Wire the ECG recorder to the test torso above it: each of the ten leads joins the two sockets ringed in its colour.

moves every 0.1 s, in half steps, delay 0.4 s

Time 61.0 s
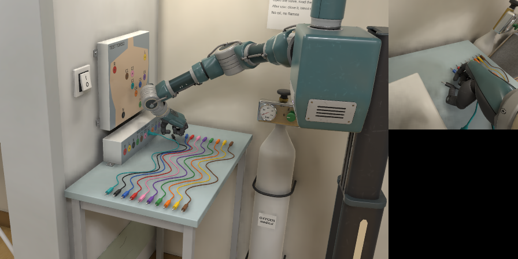C521 R489661656494594534598499522009t517529605i518562606m506544572r490540565l479539559e537577620

hold
hold
R503502497500502500500
R503506497
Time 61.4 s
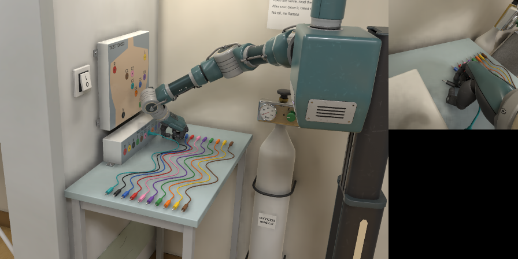C521 R489664656493594534598499522012t517528606i517567608m506544574r490540566l479539559e536579618

R501508499
R501506499
R503504497
R503504497
hold
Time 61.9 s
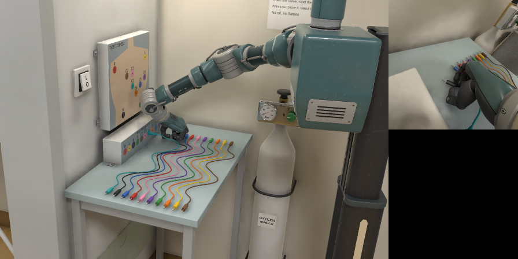C521 R489665656494594534598499521012t517528606i517567608m506544574r490540566l479539559e535579618

R501498499
Rt499499501
hold
R503498497
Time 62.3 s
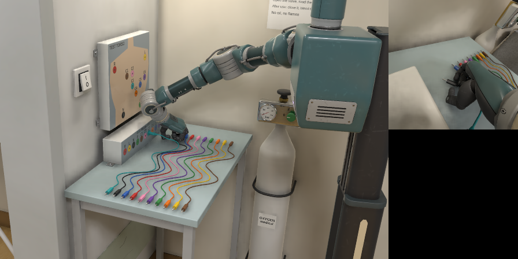C521 R489666656494594534598499521012t518528606i517567608m506544574r490540566l479539559e535580617

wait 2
Rt500503500i501496500
Rt500505500i501495500
Ri500495500
Ri500495500
Ri501495500
Rt500501500i501495500
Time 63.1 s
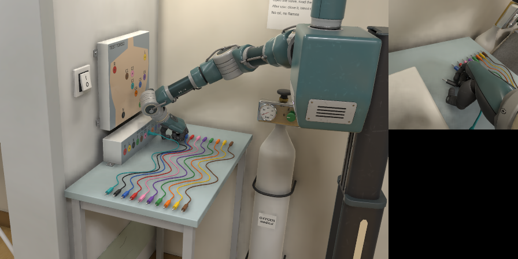C521 R489666656494594534598499521011t517528606i518566608m506544574r490540566l479539559e535580618

Rt500502500i501495500
Ri499500500
Rt500503498i500496497m500500499r500500499
Rt501509495i502491494m500500497r500500497l500500498
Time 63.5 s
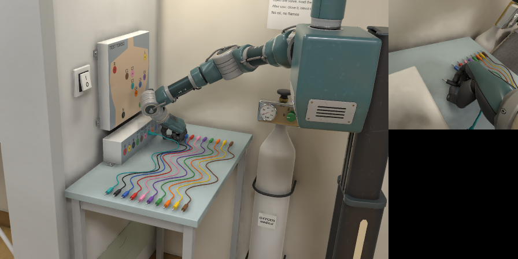C521 R489666656494594534598499521004t518533606i518559608m506544574r490540566l479539559e535580617

Rt502514492i503486491l501500497
Rm500500497r500500497
Rt502514493i502487493m500500497r500500497l501501497
Rt501509496i501491496m500500497r500500497
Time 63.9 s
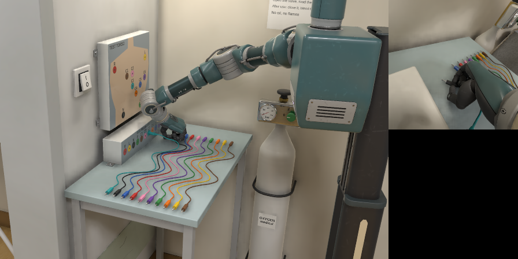C521 R489666656494594534598499521001t518534606i518557608m506544574r490540566l479539559e535580617

Rt500506498i501494498m500500497r500500497l500500498
Ri501494497m500500497r500500497l500500498
Rm500500497l500500498
Rm500500497r500501498l500501498
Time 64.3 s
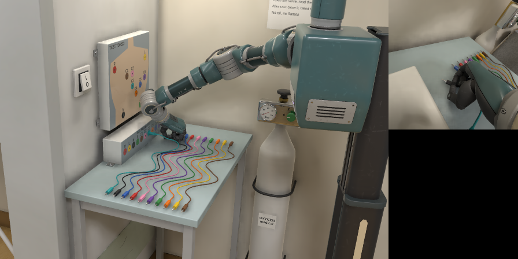C521 R489666656494594534598499521000t518535605i519556607m506544570r490540562l479539556e535580617

hold
R501498499t501506497m500501498l500501499
R501494499r499501499l500501499
R501484496500498500500
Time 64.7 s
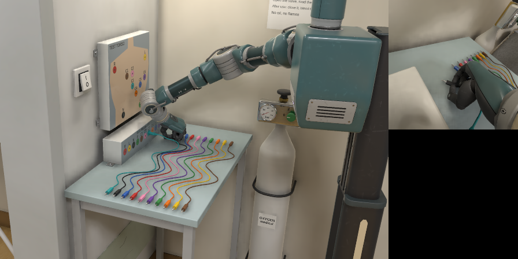C521 R489666656494594534598499521000t518535606i519556608m506544566r490540559l479540553e535580617

R501466493501492501500
R502450484501486501500r500502499
R498442469501478501500
R491442450503470503500
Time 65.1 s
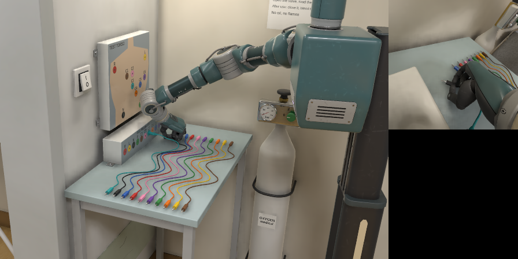C521 R489665656494594534598499521001t518535606i519556608m506545563r490541557l478541552e535580618

R487450435503464503500
R484462426503462503500t501508496i502492495
R480472422503460503500t501510495i502490494
R478482421503460503500
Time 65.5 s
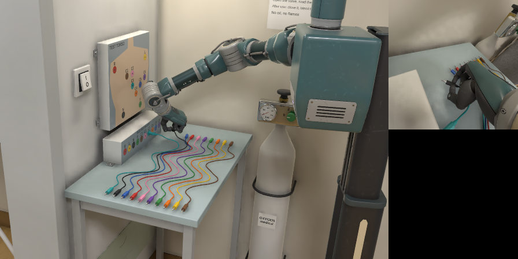C521 R488656651489593534594500533001t518535606i519556608m506545563r490543556l478542551e540574622

R478490418503460503500t501511495i502489494
R477498416501460501500
R473506415501460501500t501508497i502492496m500500499
R470514418503462503500t501507497
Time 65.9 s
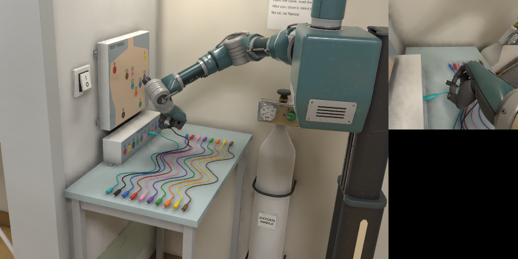C521 R484648636478592531582500558000t518535606i519555608m506545563r490543556l478542551e543569625

R470522426503466503500i501493496
R470528440501472501500
R474532459501478501500
R476530476500486503500
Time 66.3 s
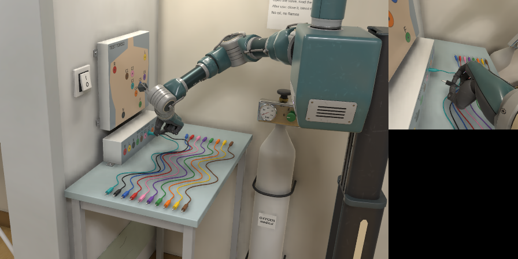C521 R477649619469592524562500579001t518535606i520555608m506545563r490543556l478542551e540570624

R483524489
R490516496500498500500
R494508500
hold
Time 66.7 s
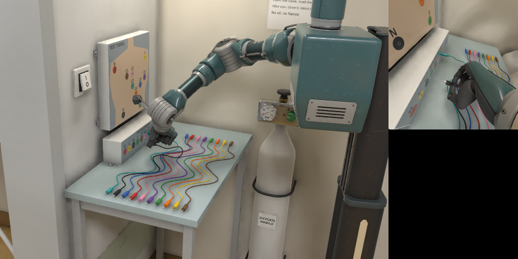C521 R472654609464591520547499588001t518534606i519555608m506545562r490543556l478542551e534574619

R501500499
R501500499
hold
hold
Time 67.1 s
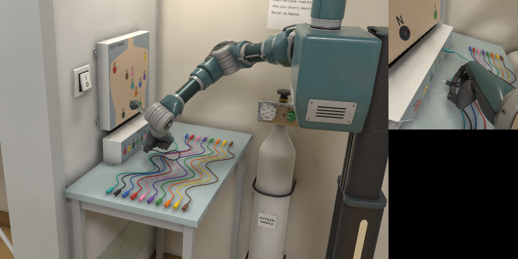C521 R468658608463591519545500590001t518535606i519555608m506545562r490543556l478542551e532576617

R493496501497496494500
R483492505496494487500
R477490508494492486500
R479492507494492486500
R484496507
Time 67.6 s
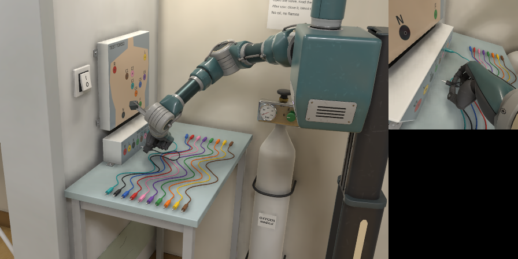C521 R468659608463591518544500590001t518535606i519555608m506545562r490543556l478542551e532576617

R489498503
R491500503501500499500
R493498501
R497496500
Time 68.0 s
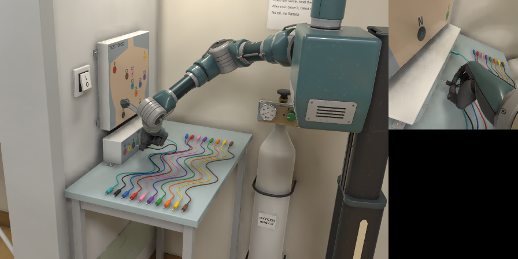C521 R464658610472595513540499592001t518535606i519555608m506545562r490543556l478542551e530574616

R499494499
R500494497
R499496496
R497498497
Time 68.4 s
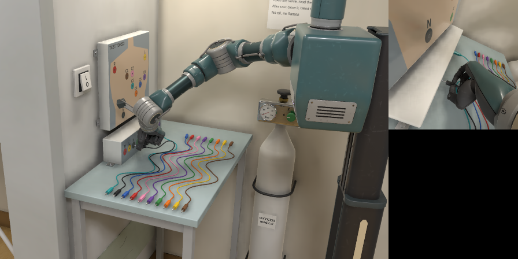C521 R462658611473595513540499592001t518535606i519555608m506545562r490543556l478542551e528574615

R497500500
R496500501t501508496i502492496
R496500501t501510495i502491495
R496500501t502511494i502489493
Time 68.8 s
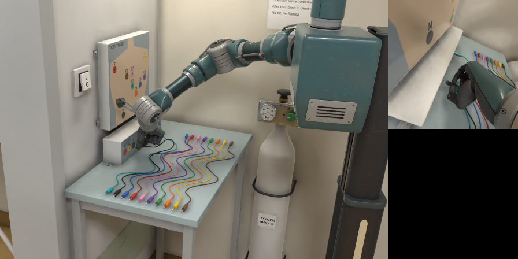C521 R462657611473595513540499592001t518535606i519555608m506545562r490543556l478542551e528574614

R494500500t502513493i501488492
Rt503514492i502486491
Rt503516491i502485490
hold
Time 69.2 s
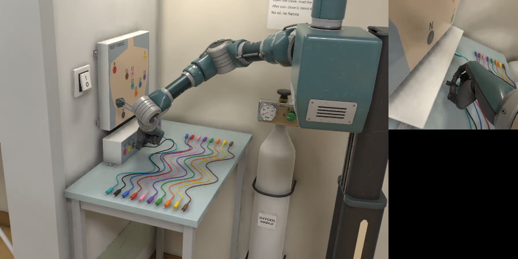C521 R462657611473595513540499592000t517535606i520556608m506545562r490543556l478542551e528574614

hold
Rt504515492
hold
hold
